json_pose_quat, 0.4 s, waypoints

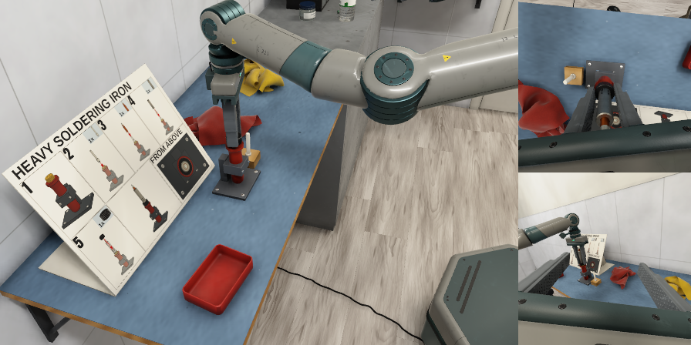R 602 -2 332, 60 80 -7, 75 -59 -29, 128. L 751 481 142, 0 0 -100, -46 89 0, 35. Camera 225 1134 721, 45 -63 -64, -83 -55 -4
{"right": {"position": [0.602, -0.002, 0.332], "rotation": [0.392, -0.696, -0.227, -0.557], "gripper": 0.128}, "left": {"position": [0.751, 0.481, 0.142], "rotation": [0.001, 0.234, -0.972, 0.000], "gripper": 0.035}}

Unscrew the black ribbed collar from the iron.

{"right": {"position": [0.602, -0.001, 0.331], "rotation": [0.392, -0.696, -0.227, -0.558]}, "left": {"position": [0.752, 0.482, 0.143], "rotation": [-0.001, 0.686, -0.728, 0.003], "gripper": 0.000}}
